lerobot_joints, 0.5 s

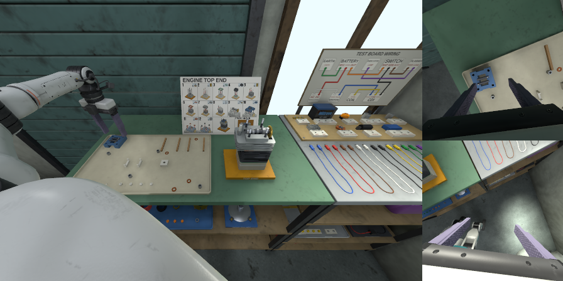R joints -27 129 46 102 -54 93 -142, 405 -302 299, 0 0 -100, 0 -100 0, 128. L joints 96 89 -99 56 -88 88 -12, 320 726 85, 0 -1 -100, 35 -94 1, 92. Torso joints 390. Base. Head 34 42. Camera 139 47 506, 62 42 -67, 56 -83 0
{"right_j1.pos": -27.4, "right_j2.pos": 129.3, "right_j3.pos": 45.7, "right_j4.pos": 102.4, "right_j5.pos": -54.0, "right_j6.pos": 92.6, "right_j7.pos": -142.4, "right_grip.pos": 100, "left_j1.pos": 96.2, "left_j2.pos": 88.6, "left_j3.pos": -98.8, "left_j4.pos": 56.4, "left_j5.pos": -88.1, "left_j6.pos": 88.0, "left_j7.pos": -11.6, "left_grip.pos": 72, "t1.pos": 389.7, "forward.pos": 0.0, "left.pos": 0.0, "turn_left.pos": 0.0, "pan.pos": 34.0, "tilt.pos": 41.9}

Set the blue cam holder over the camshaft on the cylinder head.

{"right_j1.pos": -27.4, "right_j2.pos": 129.3, "right_j3.pos": 45.7, "right_j4.pos": 102.4, "right_j5.pos": -54.0, "right_j6.pos": 92.6, "right_j7.pos": -142.4, "right_grip.pos": 100, "left_j1.pos": 91.4, "left_j2.pos": 85.7, "left_j3.pos": -101.0, "left_j4.pos": 46.1, "left_j5.pos": -83.5, "left_j6.pos": 83.1, "left_j7.pos": -11.0, "left_grip.pos": 72, "t1.pos": 389.7, "forward.pos": 0.1, "left.pos": 0.1, "turn_left.pos": 0.0, "pan.pos": 34.0, "tilt.pos": 41.9}
